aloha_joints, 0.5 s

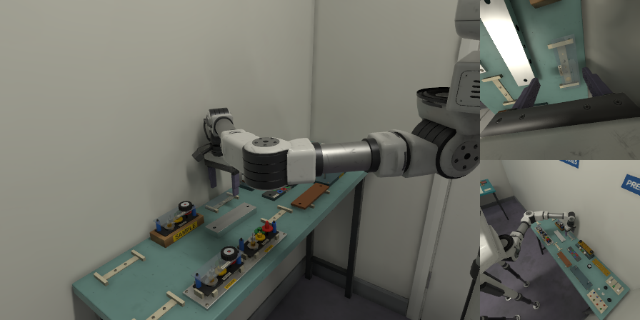R joints -49 89 90 88 91 90 52, 806 54 863, 0 0 -100, 100 0 0, 83. Torso joints 618. Base. Camera 160 734 1347, 60 -70 -39, -78 -63 -5
[-0.860, 1.551, 1.578, 1.528, 1.589, 1.564, 0.903, 0.76, 0.618, 0.000, 0.000, 0.000]

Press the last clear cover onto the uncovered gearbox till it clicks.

[-0.851, 1.534, 1.595, 1.515, 1.607, 1.546, 0.898, 0.76, 0.618, 0.000, 0.000, 0.000]
